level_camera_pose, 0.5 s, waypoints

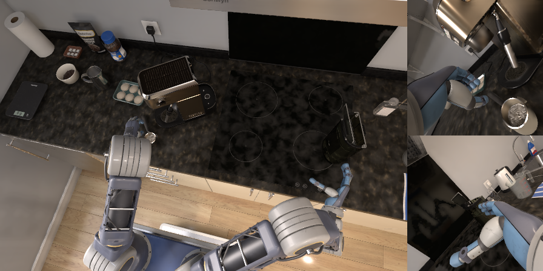R 316 866 192, -37 -3 93, 93 4 37, 81, tips 13 -22 96, 17 102 97, 4 103 97, -10 103 94. L -389 979 435, 3 91 42, 2 42 -91, 29, tips 12 -19 104, 18 -60 105, 4 -61 105, -10 -61 102. Camera 1095, -11 93 36, 99 12 0
R579716298463497593593504537081t500500500i500500500m500500500r500500500 L403745359503591542502542409029t500500500i500500500m500500500r500500500

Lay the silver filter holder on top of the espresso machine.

R600719289484489598599501517081t500500501i500498501m500498501r500499501 L404748356492595530527531409029m500499500
